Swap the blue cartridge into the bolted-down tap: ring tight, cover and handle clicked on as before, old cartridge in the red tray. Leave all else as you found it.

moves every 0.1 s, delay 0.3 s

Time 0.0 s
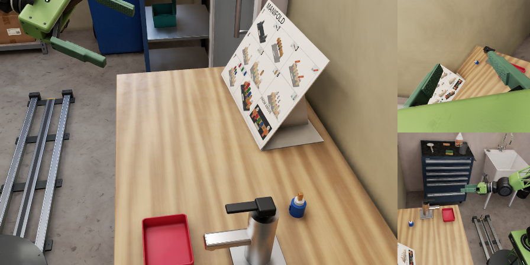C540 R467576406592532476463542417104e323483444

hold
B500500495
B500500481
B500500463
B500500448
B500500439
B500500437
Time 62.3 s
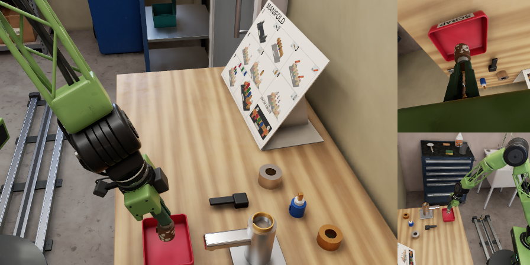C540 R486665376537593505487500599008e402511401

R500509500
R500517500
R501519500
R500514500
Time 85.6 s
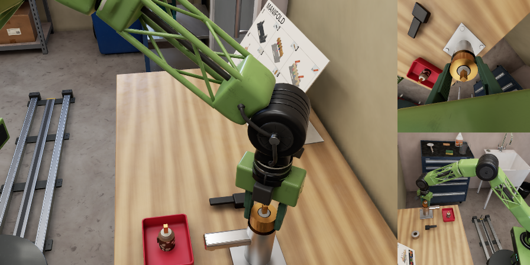C540 R531658370499600501585501447049e436538401

R500503500500542500500
R500503500500541500500
R500503500500532500500
R500503500500516500500
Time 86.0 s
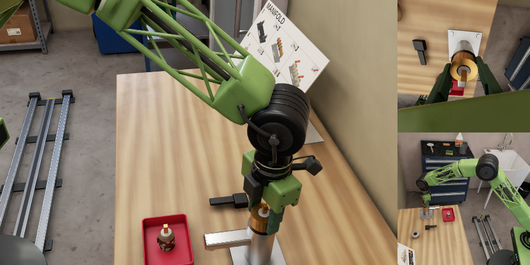C540 R531658370500600501538501408049e436538401

R500503500500505500500
hold
hold
R500500500
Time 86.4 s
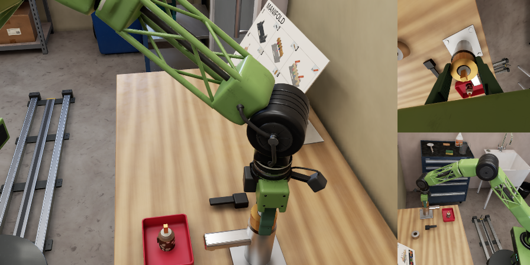C540 R531658370500600501495501400049e436538401

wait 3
R500500500500500500510
R500500500500500500509
hold
hold
R500501500500494500500
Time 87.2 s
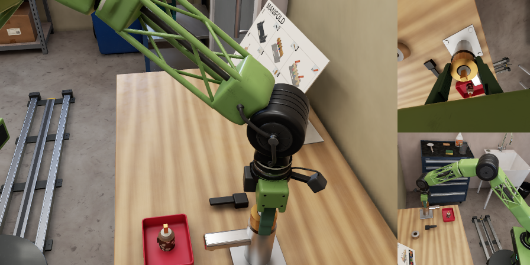C540 R531658370500600501495501400049e436538401

R500501500500478500500
R500502500500465500500
R500501500500460500500
R501501500500459500500
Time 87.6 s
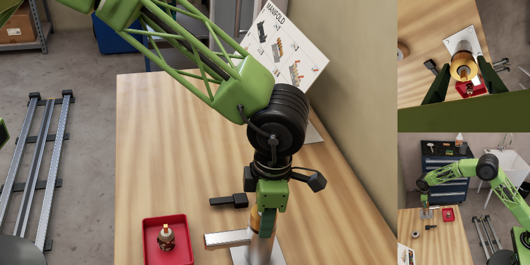C540 R531658370500600501498501400058e436538401

R500500500500459499500
R500500500500459499500
R500499500500459500500
R501500500500459500500
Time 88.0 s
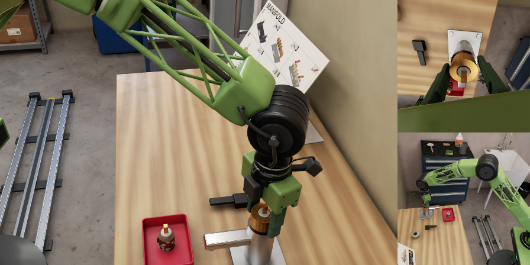C540 R532658370500600501552501415058e436538401

R500500500500459500500
R499500500500459500500
R500500500500459500500
R500500500500460500500
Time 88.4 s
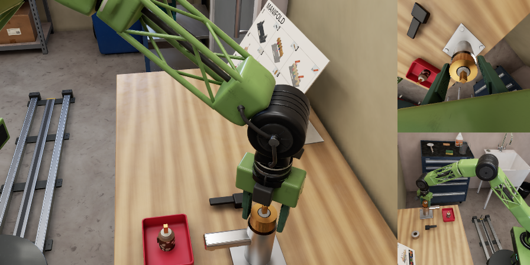C540 R532658370500600501592500461058e436538401

R500499500500460500500
R500500500500459500500
R500500500500459500500
R500500500500459500500
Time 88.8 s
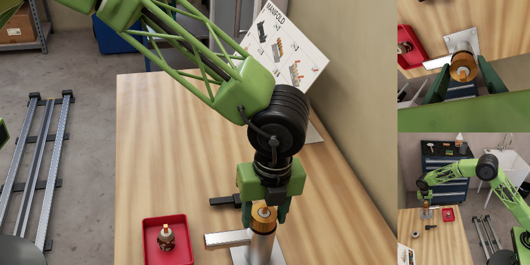C540 R531658370500600501598500521058e436538401

R500500500500459500500
R500500500500459500500
R500500500500459500500
R500500500500460500500
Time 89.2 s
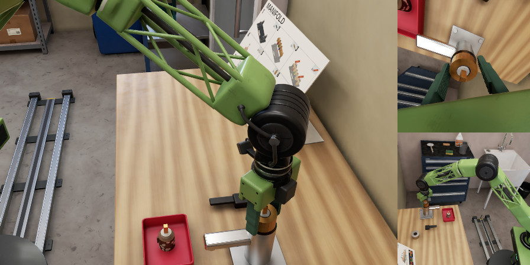C540 R532658370500600501568500574058e436538401

R500500500500460500500
R500500500500459500500
R500500500500459500500
R500500500500459500500
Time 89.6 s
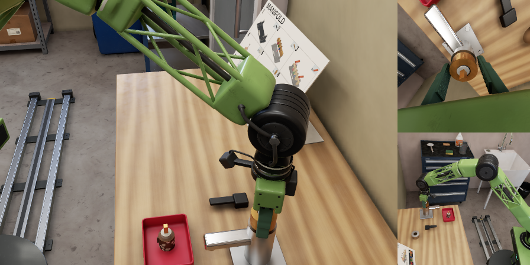C540 R532658370499600500513500599058e436538401

R500499500500459500500
R500499500500459500500
R500500500500459500500
R500500500500460500500
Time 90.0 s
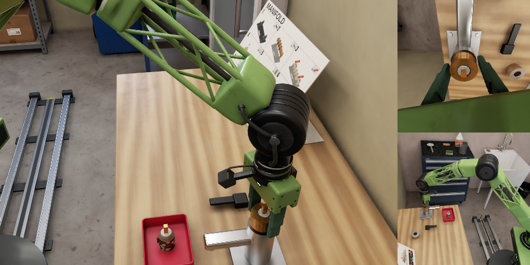C540 R532658370499600500453500588058e436538401

R500500500500469500500
R500500500500485499500
R500500500500496500500
hold
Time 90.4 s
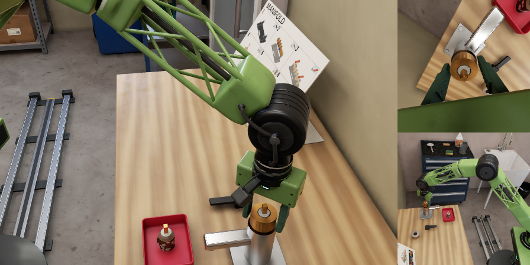C540 R532658370500600500411500545058e436538401

hold
R500500500500500500460
R500500499500500499460
R500500500500500500460
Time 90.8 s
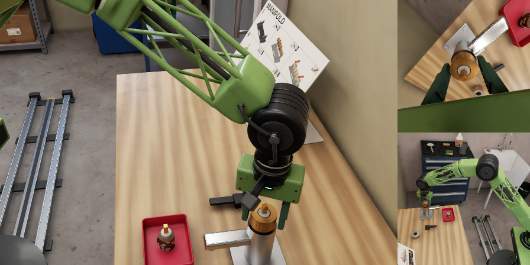C540 R532658370500600500405500532058e436538401

R500500500500500500460
R501500500500500500490
R500500500500500500490
R500500500500510500490
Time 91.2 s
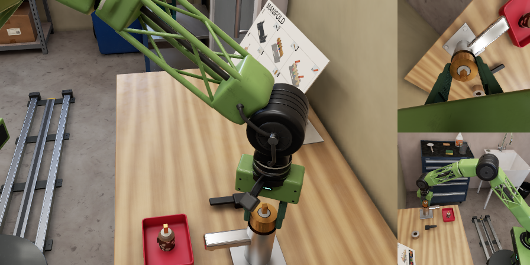C540 R531658370500600500405500532049e436538401

R500500500500526500500
R500500500500537500500
R500500500500540500500
R500500500500541500500
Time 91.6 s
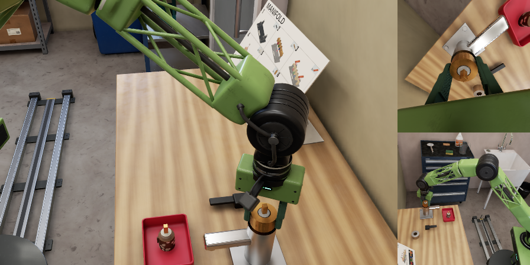C540 R531658370500600500407500538049e436538401

R500500500500541500500
R500500500500541500500
R500500500500541500500
R500500500500541500500
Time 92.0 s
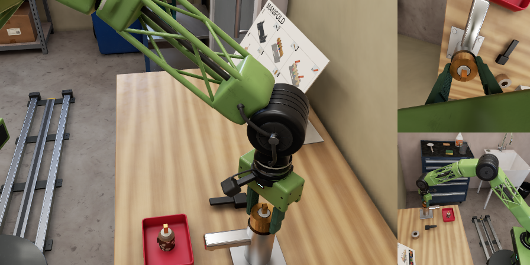C540 R531658370500600500443500582048e436538401

R500500500500541500500
R500500500500541500500
R500500500500541500500
R500500500500541500500
